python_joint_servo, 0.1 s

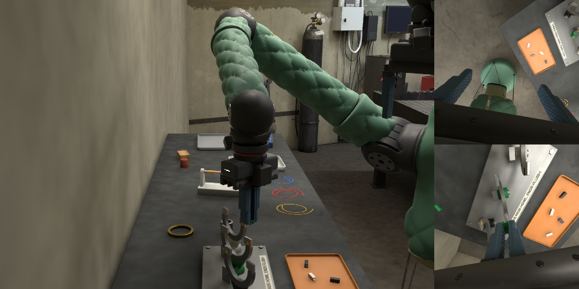R joints -36 137 42 114 -58 72 -33, 685 -250 164, 0 0 -100, -99 12 0, 8. L joints 108 27 -63 111 -60 115 -85, 543 9 382, 0 0 -100, 0 -100 0, 110. Torso joints 500. Camera 1366 324 543, -69 -67 -25, -70 72 0
right.servo_j([-0.635, 2.393, 0.726, 1.990, -1.018, 1.249, -0.584])
right.gripper.move(0.008)
left.servo_j([1.880, 0.466, -1.094, 1.940, -1.053, 2.009, -1.482])
left.gripper.move(0.110)
torso.move(0.500)

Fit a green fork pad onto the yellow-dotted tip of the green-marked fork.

right.servo_j([-0.672, 2.378, 0.751, 1.993, -1.051, 1.253, -0.565])
right.gripper.move(0.000)
left.servo_j([1.880, 0.465, -1.094, 1.939, -1.053, 2.009, -1.482])
